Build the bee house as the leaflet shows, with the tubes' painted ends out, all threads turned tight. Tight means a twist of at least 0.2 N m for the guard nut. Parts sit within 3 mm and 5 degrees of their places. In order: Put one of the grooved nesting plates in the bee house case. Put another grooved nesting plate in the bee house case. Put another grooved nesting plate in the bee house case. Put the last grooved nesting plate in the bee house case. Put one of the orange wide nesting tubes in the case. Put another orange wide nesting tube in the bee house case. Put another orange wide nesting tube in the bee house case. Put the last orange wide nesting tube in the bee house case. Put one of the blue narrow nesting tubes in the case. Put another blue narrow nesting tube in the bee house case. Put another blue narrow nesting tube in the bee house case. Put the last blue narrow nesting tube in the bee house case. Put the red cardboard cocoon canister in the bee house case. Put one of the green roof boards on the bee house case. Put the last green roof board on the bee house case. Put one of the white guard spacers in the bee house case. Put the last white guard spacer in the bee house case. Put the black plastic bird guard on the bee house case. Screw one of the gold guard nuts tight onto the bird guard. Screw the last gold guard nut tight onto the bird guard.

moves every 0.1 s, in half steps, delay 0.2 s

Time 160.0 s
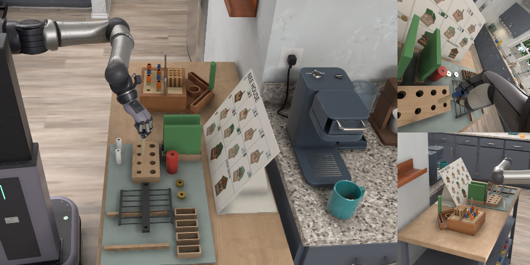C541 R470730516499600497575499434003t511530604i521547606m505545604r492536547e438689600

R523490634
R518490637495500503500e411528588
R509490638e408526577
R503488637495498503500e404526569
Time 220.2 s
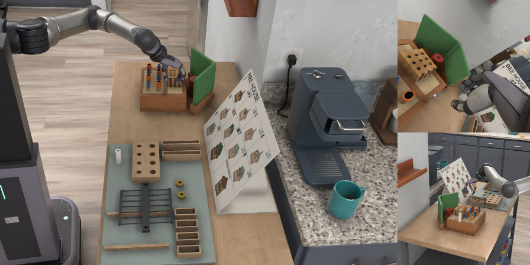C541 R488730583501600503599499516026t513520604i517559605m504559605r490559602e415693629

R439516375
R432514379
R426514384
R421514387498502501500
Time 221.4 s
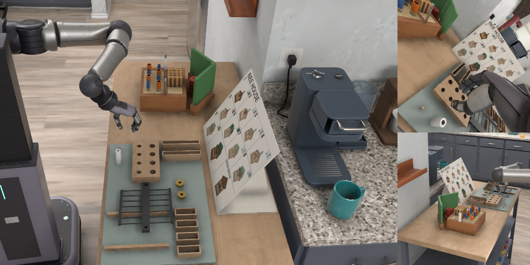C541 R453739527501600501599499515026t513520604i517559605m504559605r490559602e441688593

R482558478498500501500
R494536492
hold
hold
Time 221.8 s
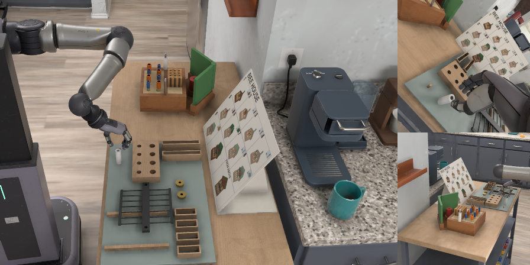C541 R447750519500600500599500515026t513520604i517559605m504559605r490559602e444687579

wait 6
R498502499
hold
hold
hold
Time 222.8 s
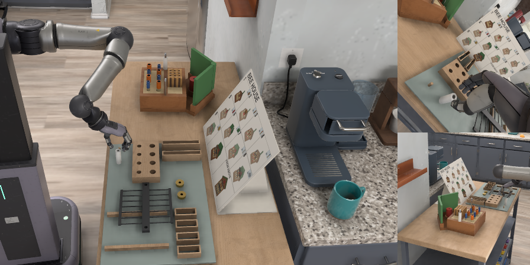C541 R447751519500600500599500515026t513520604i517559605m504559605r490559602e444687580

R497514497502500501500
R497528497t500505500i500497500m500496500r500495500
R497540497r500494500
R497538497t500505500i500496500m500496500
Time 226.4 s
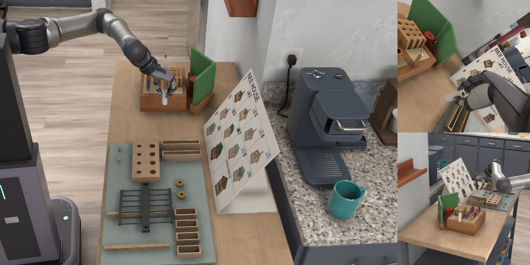C541 R484727568501600498599499516011t513528604i518552604m503552605r490547603e423692622

R486456617500500500500i500493498
R485470606m500494498
R488496574
R492518539501500498500
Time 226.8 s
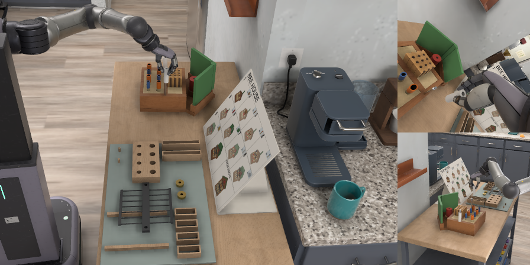C541 R483718589501600498599499516010t513529604i517552605m504552605r490547603e410693632

R497524511t500510496i499495498
R498516499t500508497i499496499m501495498
hold
hold
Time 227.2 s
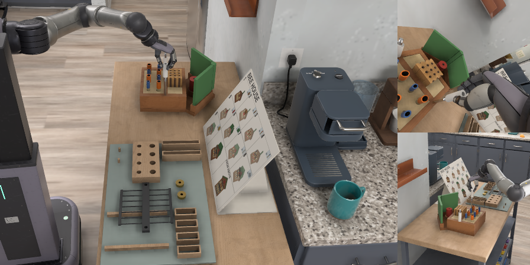C541 R482721597502600498599499516010t513529604i517552605m503551605r490547603e402695636

hold
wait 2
R499500498
R499502498502500499500
R499506498
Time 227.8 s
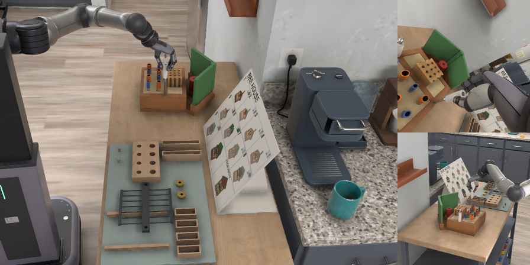C541 R482721597502600498599498516011t513528604i517552605m504551605r490547603e402695636

R499510498e501510498
R499512498
R499514498
R497514497
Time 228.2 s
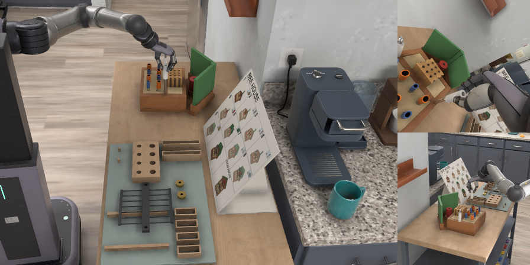C541 R482722597502600499599498516011t513528604i517552605m504551605r490547603e402695636

R497514497
R497512497
R499512498
R499510498
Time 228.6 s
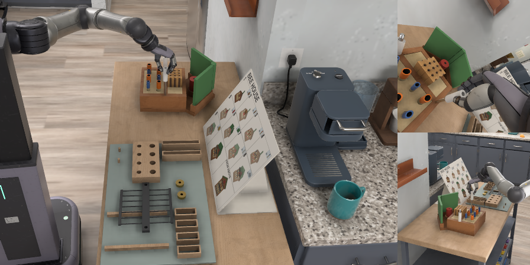C541 R482725597502600499599498516011t513528604i517552605m504551605r490547603e402696636

Rt500510497
Rt500512496i500495498m500495498
R501500498500500500500t500513496i500494498
hold
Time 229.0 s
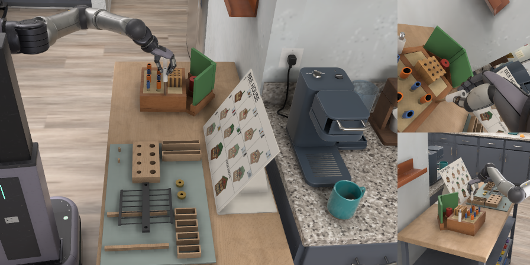C541 R482726597503600499599497516010t513528604i517551605m504551605r490547603e401696636

hold
hold
hold
hold
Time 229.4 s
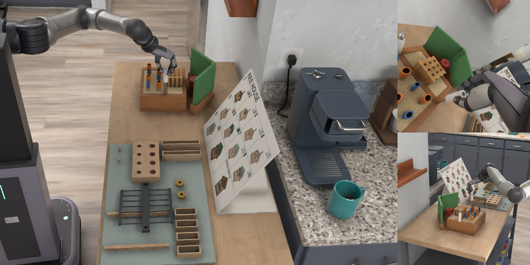C541 R482726597503600499599498516010t513529604i517551605m504551605r490547603e401696636

R497500497t501511496
R497516497499500502500t500508498i500496499m500495498
R497534495
R499550498
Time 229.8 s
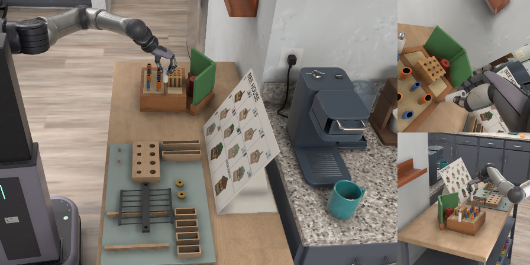C541 R482726597503600499599497516010t513528604i517551605m504551605r490547603e401697636

R499556498499500502500
R499556498
R497550497t500507498i500497499m500496499e494520498
R497540497t500502500i500499500m500499500e497520497
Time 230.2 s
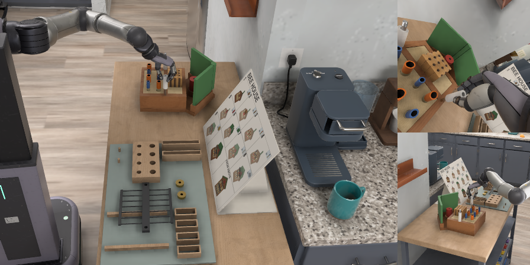C541 R482734597501600498599499516011t512528604i518551605m503551605r490547603e400698636

R497526497t500499500i500501500m500501500r500501500
R499514498t500498500i500502500m500502500r500503500
Rt500497500i500503500m500503500r500504500
Rt500496500i500504500m500504500r500505500
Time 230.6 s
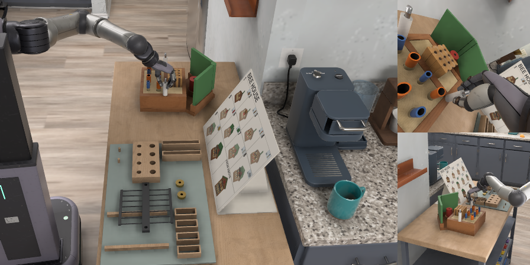C541 R482741597501600498599499516013t512527605i518553605m503553606r490548603e400701636

Rt500494500i500505500m500505500r500508500
Rr500508500
hold
hold
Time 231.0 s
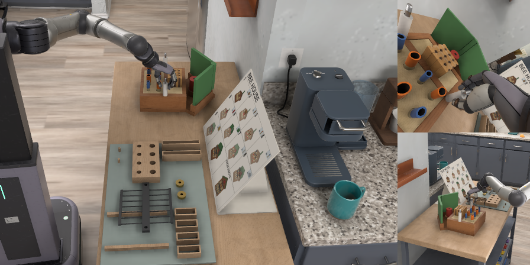C541 R482742597501600498599499516024t512521605i518558605m503558606r490556603e400701636

R497490497
R497474497
R499454498
R499434498
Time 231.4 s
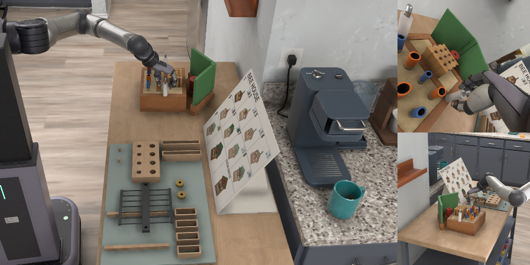C541 R482741597501600498599499516026t512520605i518558605m503559606r490559603e400701636

R499430498
R499440498e511486497
R497460497
hold
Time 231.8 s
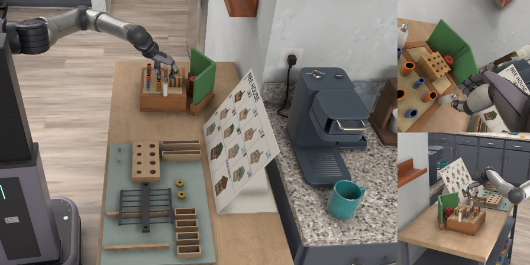C541 R482730597501600498599499516026t512520605i518558605m503559606r490559603e401697636

hold
R499498498
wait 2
Rt500499500i500502501m500499499
Rt500492501i499510502m501491493r500495497
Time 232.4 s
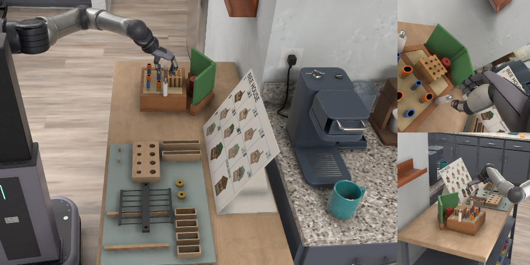C541 R482727597501600498599499516026t512520605i518559605m503559606r490559603e401697636

Rt500481501i497521501m501483480r501481485
Rt501474499i496525498m502480466r501476470
Rt501476498i496521497m501487466r502481460
Rr501493471
Rm500499492r501499483
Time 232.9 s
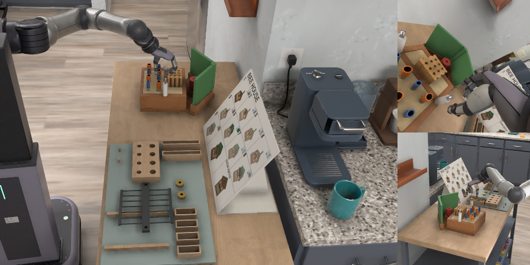C541 R482727597501600498599499516042t512504606i515577607m504542586r491541588e401697636

Rm500500496r500500493
Rr500500496
hold
Rt500504501i500496501
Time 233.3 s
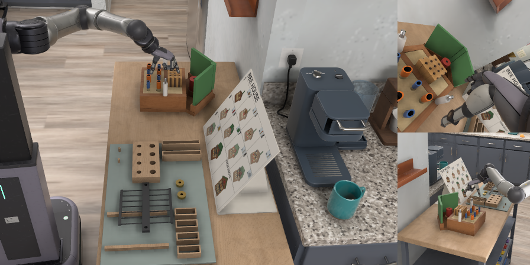C541 R482727597501600498599499516061t513489603i513589604m505536564r492534557e401697636

R496502484t500515501i500485501
R495504467t500516501i500484501
R494512438498502499500t500513500i500487500
R493518410t500511500i500487500
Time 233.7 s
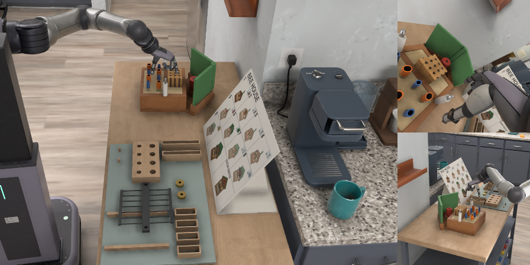C541 R482727595501600498599499516043t513501605i513576605m505537562r492534556e402696635

R492522387t500503500i500497500e563510463
R492524374498502499500t500508500i500493500m500500499r500500499
R491524368t500504500m501500500r500501500
R489526367496502499500i500495500r500500501
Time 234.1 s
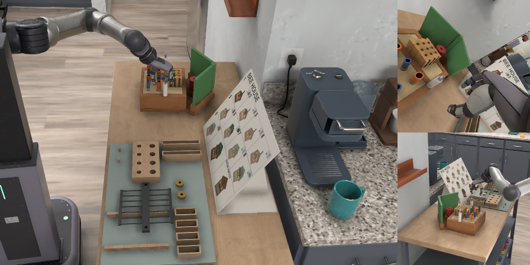C541 R481731578501600497599499515030t513509605i513567605m505537562r492534555e412697630

R489526367t500503500m500500501r500500501
R489526369496502501500i500497500r500499500
R489526367t499500500i499500500
R489526367498502501500t500502500i500498500
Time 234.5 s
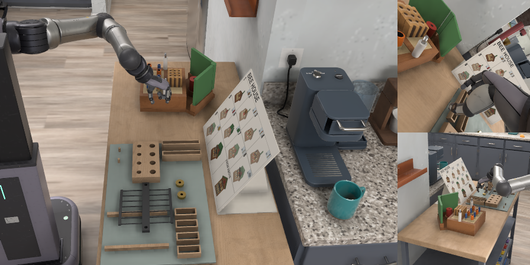C541 R480735558502600496599499514023t513514605i513563605m505537562r492534556e423696621

R489526367496502499500i500501500
R489526369t500502500
R489526369496504499500
R489526369
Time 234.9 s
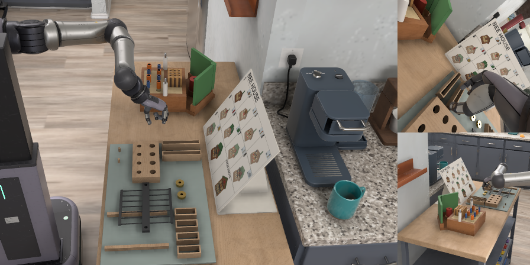C541 R478740535501600494599500513021t513515605i513562605m505537563r492533555e435693605

R489526367496502501500
R491526368
R489526369496502501500
R489526369
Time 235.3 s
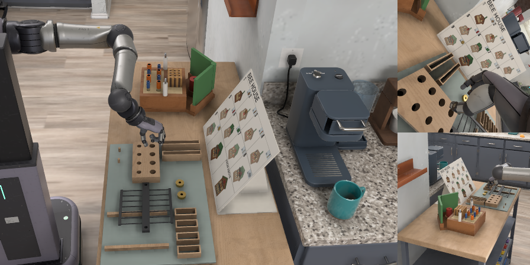C541 R477745513501600492599500512021t513516605i513563605m505537563r492533555e443687584

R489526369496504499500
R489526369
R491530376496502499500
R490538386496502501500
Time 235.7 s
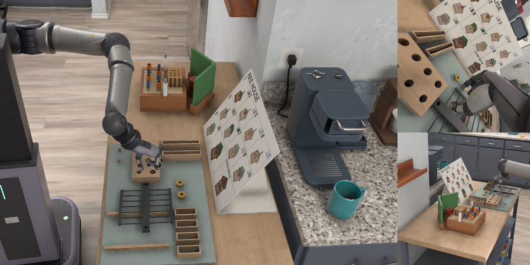C541 R476749490501600491599500510021t513516605i513563605m505537563r492533555e443683561

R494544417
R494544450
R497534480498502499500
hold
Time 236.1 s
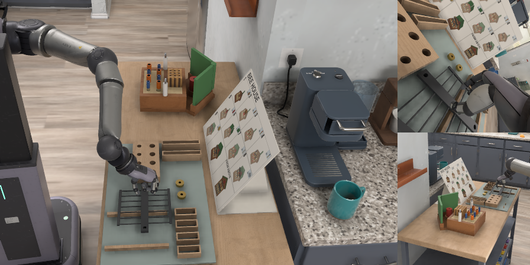C541 R474756472500599489600501510021t513516605i513563605m505537563r492533555e436684540

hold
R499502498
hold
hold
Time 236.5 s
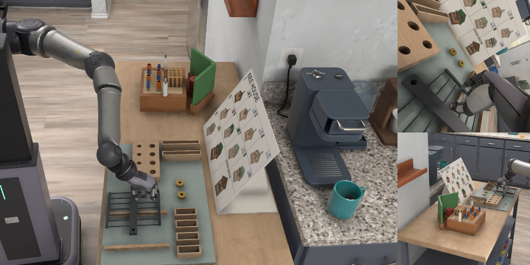C541 R474759471500599488600501509021t513516605i513563605m505537563r492533555e434687536

hold
R489492497
R475484493
R458482486499500498500
R447486482
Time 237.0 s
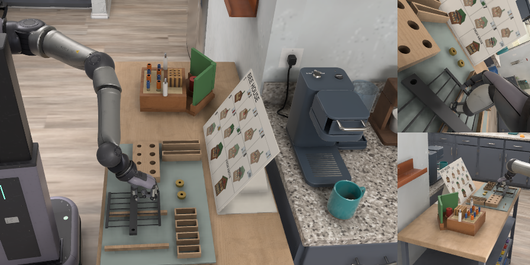C541 R473759471500599488600501509021t513516605i513563605m505537563r492533555e434686536

R455502484498500499500
R472516490
R490520497
R496514499
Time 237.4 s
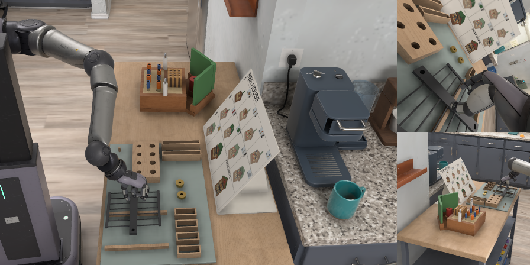C541 R466757468501599487600500509021t513516605i513563605m505537563r492533555e434685536

hold
hold
hold
hold
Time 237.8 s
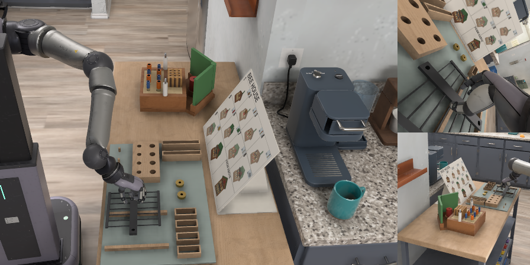C541 R465760468501599487600500509021t513516605i513563605m505537563r492533555e433686535

hold
R499510498
R498522499t500504500i500496500
R498530499t500505500
R498530499i500496500
R499520498t500505500i500496500
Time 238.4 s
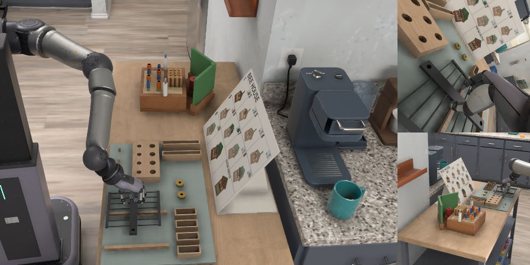C541 R465762468501599487600500509019t513518605i513561605m505537563r492533555e433686534

Rt500504500i500496500
Rt500504500i500496500
Rt500504500i500495500
Rt499500500i500495500
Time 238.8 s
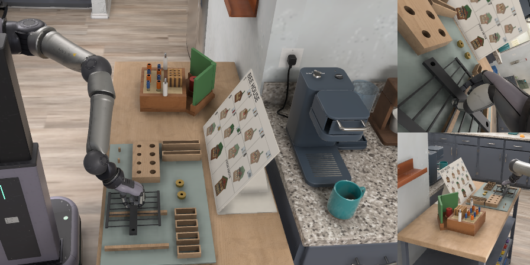C541 R465765468501599487600500509011t513523605i513556605m505537563r492533555e432688533

Rt500503499i500497499m500500499
Rt500508497i501493497m500500498r500501498
R498498499t501514496i501489496m500500497r500500497
R498484499e506500508
R498470499i502489497m500500497r500500498e509494513
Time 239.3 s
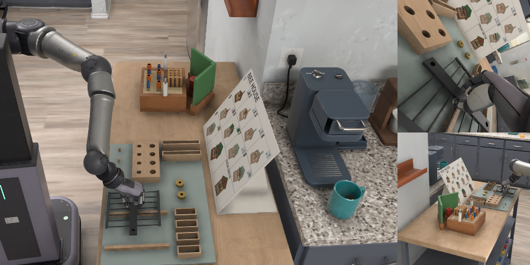C541 R465765468501599487600500509009t513524604i513554605m505537562r492534554e432688533

R499458498r500500498
R498460499m500500497r500500498
R498470499r500500498
R498486499
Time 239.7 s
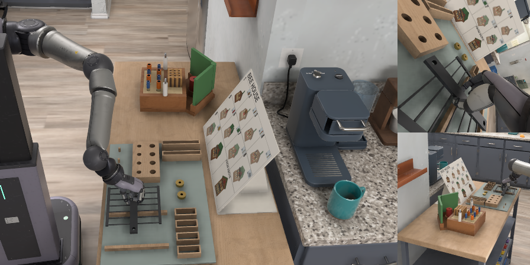C541 R465760468501599487600500509008t513525604i513555605m505537558r492534552e433687535

Rm500500498r500500498
hold
hold
R498482501m500500498r500501499
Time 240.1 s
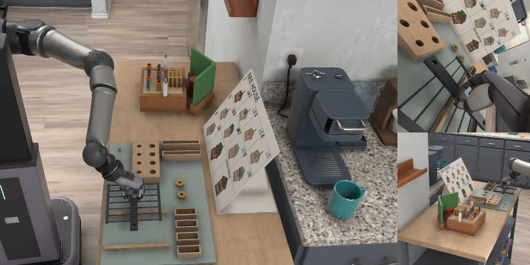C541 R465758468501599487600500509008t513525604i514555605m505537556r492534549e434685536

R499464510
R503448538499500502500
R507446573499500504500m500501498r500501499
R511452603498500506500
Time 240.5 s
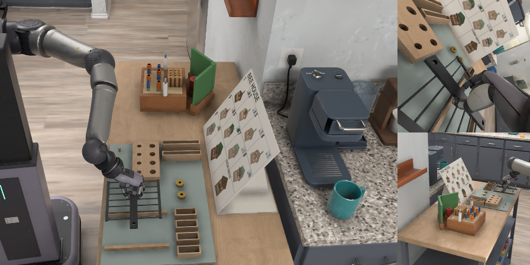C541 R465754469501599487600500509008t513525604i514555605m505537554r492534548e434684537

R512462620500500506500
R512470629500502506500
R511472631
R513472631501502504500
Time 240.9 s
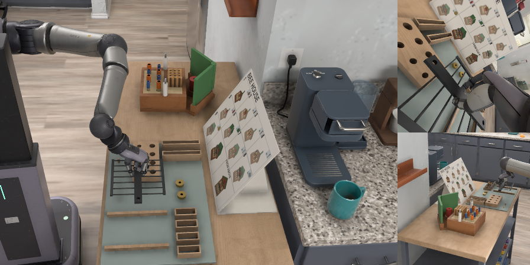C541 R468746487498599486600503509009t513525604i514555605m505538552r492535547e441681555

R514472629501500504500
R514472629500500506500
R514472629500502506500e466550630
R513472631e454542626
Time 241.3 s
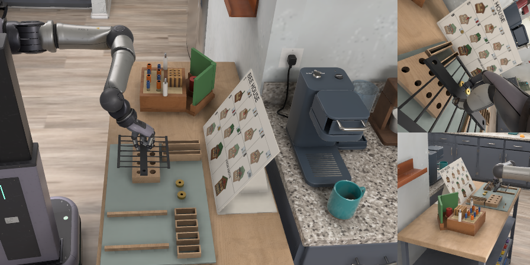C541 R470741510495599486600506508009t513525604i514555605m505538552r492535547e443686580

R513472631503502505500e445542615
R514472629501500504500e439536605
R512472627500500506500e433534597
R514472629t502511497r500501499e430526588
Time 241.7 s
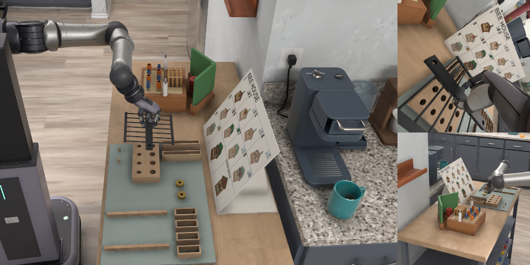C541 R473736533492599486599509506009t513525604i514555605m505538552r492535547e436695603

R514470629501502504500e427524578
R514472629501502504500e428518568
R512472629501502504500e428516560
R514472629501502504500e433512551
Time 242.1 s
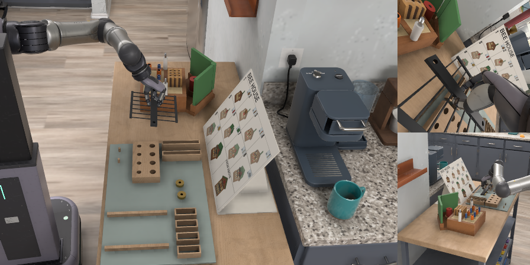C541 R475731558488598485599513506009t514525604i514555605m505538552r492536547e421701622

R514470629501500504500e439508542
R514470629500500506500e445502536
R512470627e452498529
R512470627501502504500e457494525
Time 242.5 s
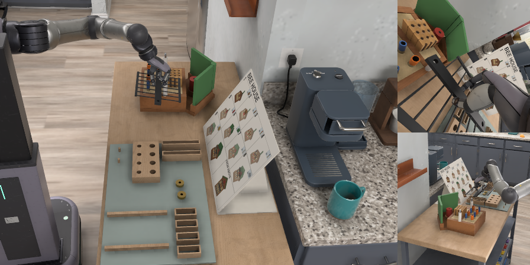C541 R478726581485598485599516505009t514525604i514555605m505538552r492536547e409703630

R512472629501502504500e465492521
R514474629500502506500e475490515
R512482627e482490511
R511512610501502504500e483500507
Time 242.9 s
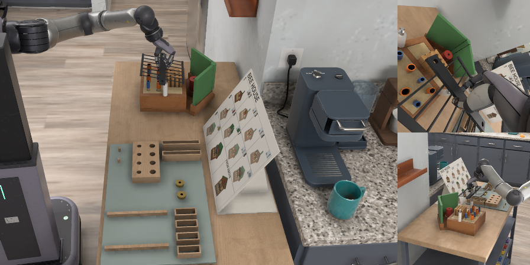C541 R480722601482597485598518504009t514525604i514555605m505538552r492536547e404702634

R509542588501502504500e484510504
R505558552e492516500
R501552523501500502500e495520496
R499532504e499516496
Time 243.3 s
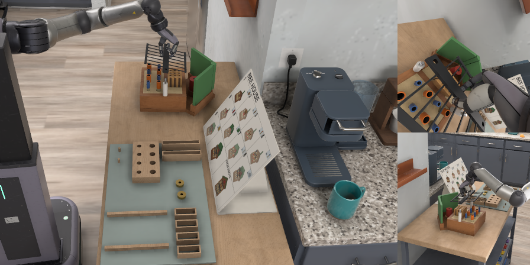C541 R482725620479597485598522503009t514525604i514555605m505538552r492536547e400701635

Re503506497
R499504498
hold
hold
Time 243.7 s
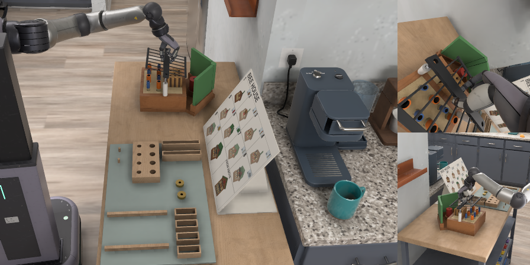C541 R483730622478596485597522503009t514525604i514555605m505538552r492536547e399704635

hold
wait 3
R497496497
hold
hold
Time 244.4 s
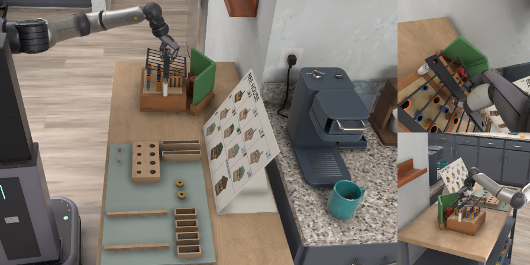C541 R483731622478596485597522503009t514525604i514555605m505538552r492536547e398704635

hold
R497502497501498502500
R497506495503496503500
R497508495503496503500
R497506495
